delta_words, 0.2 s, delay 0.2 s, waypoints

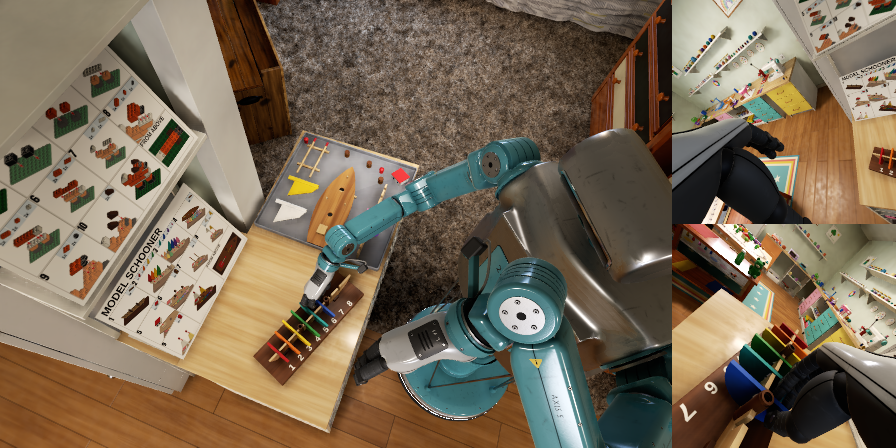R -61 1195 379, -8 99 -8, -65 -12 -75, 13, tips 15 33 125, 21 61 125, 4 61 125. L 89 603 110, 0 100 0, 94 0 33, 96, tips 15 12 123, 21 -106 124, 4 -106 125. Base. Camera 1273, 0 88 47, 100 0 0

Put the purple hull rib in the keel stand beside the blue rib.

R right 20 up 30 away 30 cw 1 open 1t500500500i500500500m500500500 L right 0 tipaway 0 B500500500
